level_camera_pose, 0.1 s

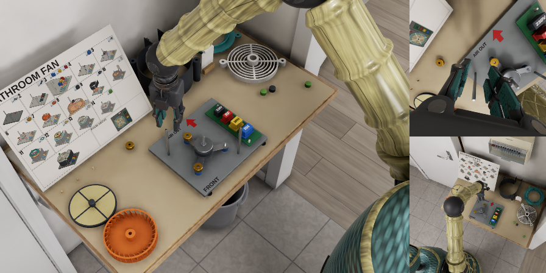R -99 1018 819, 0 100 0, 96 0 -28, 37. Base. Camera 2008, 0 80 60, 100 0 0
R475754455500600500596500472037 B500500500

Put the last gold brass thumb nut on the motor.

R467755454500600500600500505037
